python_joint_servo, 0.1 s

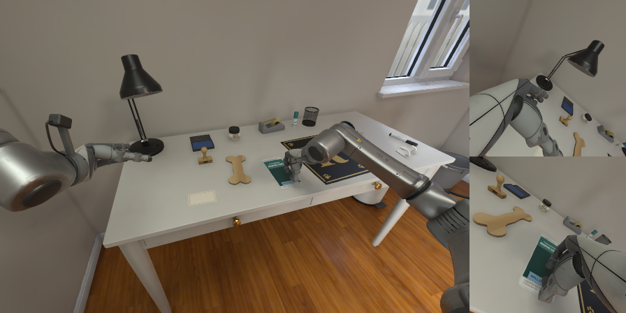R joints 28 64 -14 98 -129 71 -151, 642 -403 43, 5 0 -100, 99 -9 5, 9, tips 17 32 122, 18 69 124, 7 47 81, -11 43 72. L joints 49 51 -20 125 -137 79 -54, 621 97 259, 45 -80 -40, -79 -56 24, 104, tips 9 10 133, 25 -112 135, 6 -113 135, -11 -113 131. Torso joints 584. Camera 140 -27 541, 79 -24 -57, -29 -96 0
right.servo_j([0.485, 1.113, -0.249, 1.719, -2.243, 1.237, -2.642])
right.gripper.move(0.009)
right.move_thumb(0.017, 0.032, 0.122)
right.move_index(0.018, 0.069, 0.124)
right.move_middle(0.007, 0.047, 0.081)
right.move_ring(-0.011, 0.043, 0.072)
left.servo_j([0.849, 0.882, -0.352, 2.180, -2.384, 1.386, -0.938])
left.gripper.move(0.104)
left.move_thumb(0.009, 0.010, 0.133)
left.move_index(0.025, -0.112, 0.135)
left.move_middle(0.006, -0.113, 0.135)
left.move_ring(-0.011, -0.113, 0.131)
torso.move(0.584)

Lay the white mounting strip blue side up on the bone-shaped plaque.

right.servo_j([0.455, 1.093, -0.266, 1.708, -2.279, 1.191, -2.635])
right.move_thumb(0.016, 0.032, 0.122)
right.move_index(0.018, 0.068, 0.123)
right.move_middle(0.006, 0.047, 0.080)
right.move_ring(-0.011, 0.043, 0.071)
left.servo_j([0.851, 0.883, -0.351, 2.181, -2.382, 1.388, -0.938])
torso.move(0.583)
